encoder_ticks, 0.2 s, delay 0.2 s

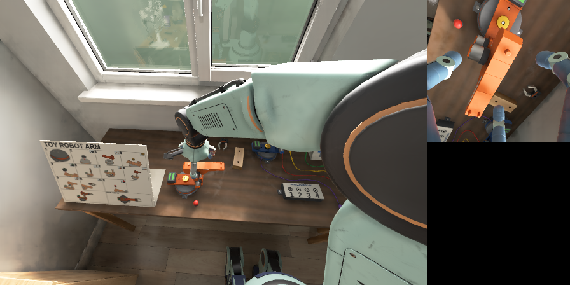R joints -40 14 108 -10 42 47, 360 302 216, 11 9 -99, 99 -2 11, 101, tips 0 -59 147, 51 29 147, -51 29 146. Torso joints 202. Base. Camera 52 215 724, 62 4 -78, 6 -100 0
1597,2204,3281,1933,2525,2579,101,0,-59,147,51,29,147,-51,29,146,202,0,0,2048

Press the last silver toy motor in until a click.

1578,2235,3239,1892,2590,2581,101,0,-59,147,50,29,147,-51,30,146,202,0,0,2048
